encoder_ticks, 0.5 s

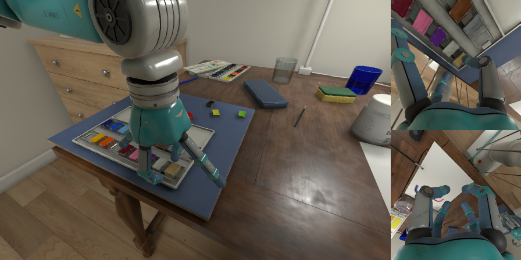R joints 71 77 -59 134 97 -90 -18, 336 -271 209, 0 1 -100, 0 100 1, 34, tips 0 -24 123, 24 0 123, 0 24 123, -24 0 123. L joints 58 52 -75 131 -115 86 93, 300 179 45, 0 -1 -100, 100 4 0, 34, tips 0 24 123, 96 0 109, 0 -24 123, -96 0 109. Torso joints 420. Base. Head 29 37. Camera 153 42 266, 70 39 -60, 48 -88 0
2854,2927,1382,3570,3149,1027,1849,34,0,-24,123,24,0,123,0,24,123,-24,0,123,2707,2637,1190,3543,737,3023,3109,34,0,24,123,96,0,109,0,-24,123,-96,0,109,420,0,0,2048,2377,2464

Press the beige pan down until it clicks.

2855,2927,1382,3570,3149,1027,1849,34,0,-24,123,24,0,124,0,24,124,-24,0,124,2684,2628,1168,3554,699,3019,3129,34,0,24,124,96,0,109,0,-24,123,-96,0,109,420,0,0,2048,2379,2464
